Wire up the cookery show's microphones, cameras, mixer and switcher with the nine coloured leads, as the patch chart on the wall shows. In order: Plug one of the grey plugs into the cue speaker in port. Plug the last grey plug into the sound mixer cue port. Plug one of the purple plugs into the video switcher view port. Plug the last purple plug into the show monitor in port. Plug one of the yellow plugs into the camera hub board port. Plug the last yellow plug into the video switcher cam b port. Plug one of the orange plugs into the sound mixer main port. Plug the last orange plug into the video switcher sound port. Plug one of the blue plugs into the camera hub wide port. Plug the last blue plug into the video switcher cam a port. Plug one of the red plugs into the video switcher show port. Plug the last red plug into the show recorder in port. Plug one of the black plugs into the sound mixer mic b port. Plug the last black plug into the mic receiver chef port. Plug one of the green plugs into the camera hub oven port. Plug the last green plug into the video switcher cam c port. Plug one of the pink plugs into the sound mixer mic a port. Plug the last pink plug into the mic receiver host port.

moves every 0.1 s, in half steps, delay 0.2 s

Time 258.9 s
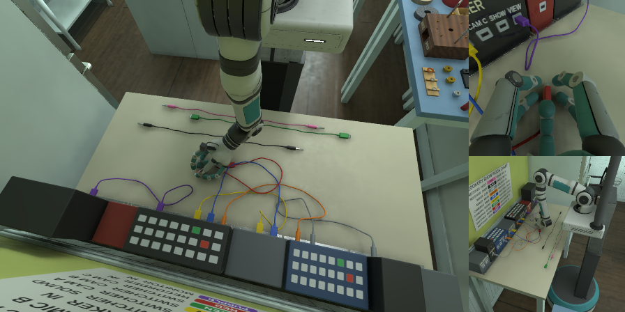C566 R458678314429557459511566574033t500472646i527491647m515520647r512483593l477492646e500541325

R506492490499502498500
R506492490
R507492487500500500500
R507492487
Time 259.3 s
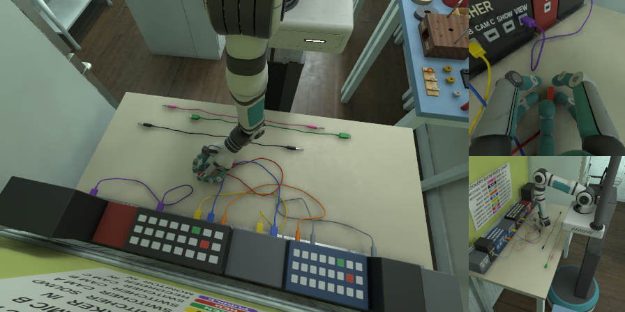C566 R460677311429557460512566574033t500472646i527491647m515520647r512483593l477492646e502540325

R506494490
R506496490
R508498489
R508500489
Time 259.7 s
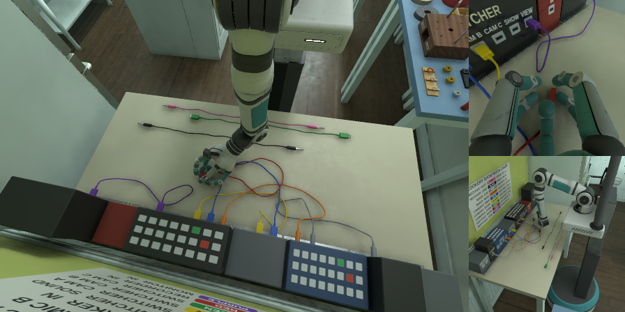C566 R462676308429557460511566574033t500472646i527491647m515520647r512483593l477492646e505539325

R506502490
R504504491
R503504494
Rm499500500
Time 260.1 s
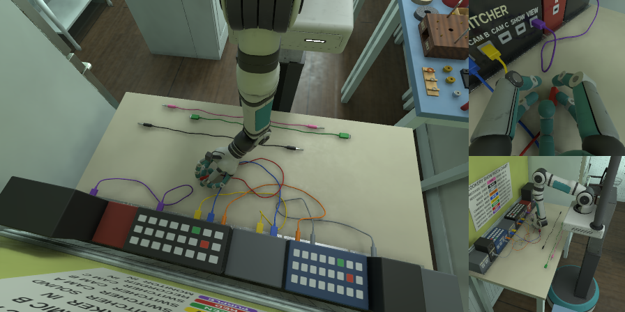C566 R463676305429557460511566574033t500472646i527491647m515520647r512483593l477492646e507539325

R499496503m498499499
R500486504
R503478510m500499500
R509478520m501500500
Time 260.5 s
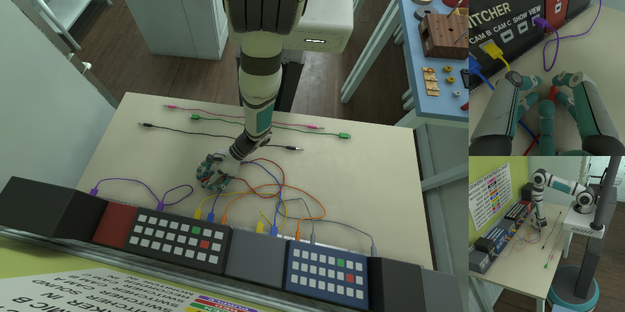C566 R464676305429557460511566574033t500472646i527491647m514520646r512483593l477492646e508538325

R515480531
R522488540
R527496545
R523498538
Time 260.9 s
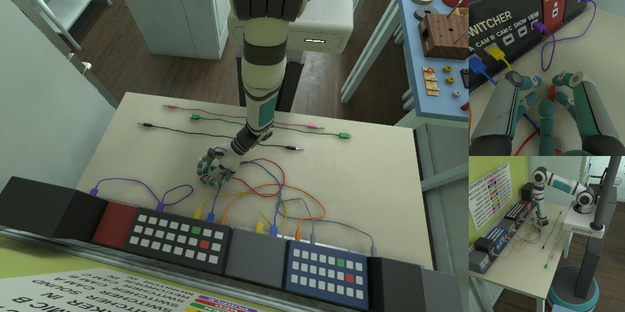C566 R466672309429557460511566574033t500472646i527491647m514519646r512483593l477492646e510535325

R515500528
R509500516
hold
hold
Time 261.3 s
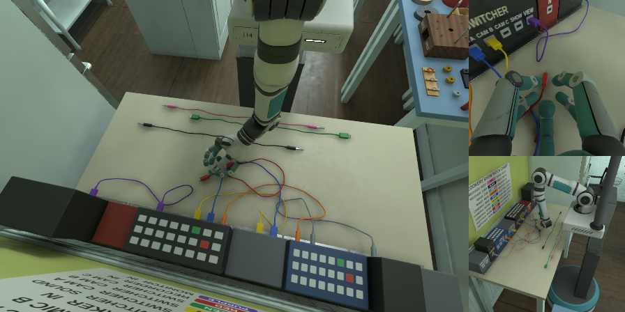C566 R471672316429557460511566574033t500472646i527491647m514519646r512483593l477492646e515536325

hold
R499498503
hold
R495498498503502496500
R486498492504504491500
R475496484506508485500
